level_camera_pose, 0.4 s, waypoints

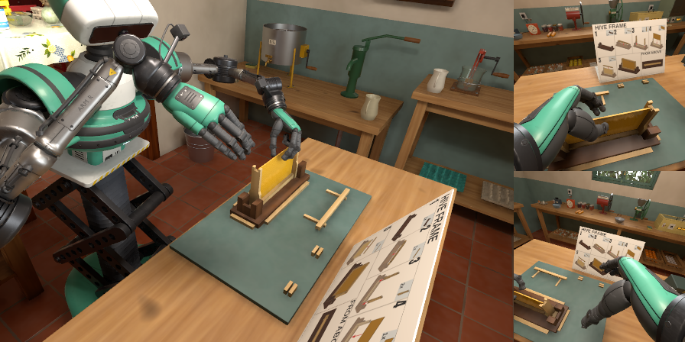R -42 296 576, 34 87 36, 82 -9 -57, 96, tips 15 -12 123, 21 106 124, 4 106 125, -13 107 122, -28 104 102. L 102 468 825, -24 83 -50, -88 3 47, 21, tips 15 -29 125, 24 -65 126, 7 -65 125, -10 -40 62, -22 -40 56. Base. Camera 629, 4 54 84, 100 -7 0
R489574394534587536582491443096t500500500i500500500m500500500r500500500l500500500 L525617456476583450412503547021t500500500i500500500m500500500r500500500l500500500 B500500500

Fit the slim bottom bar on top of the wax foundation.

L534613453477585452413503548026t500503500i499498500m500497500r500500503l500500502
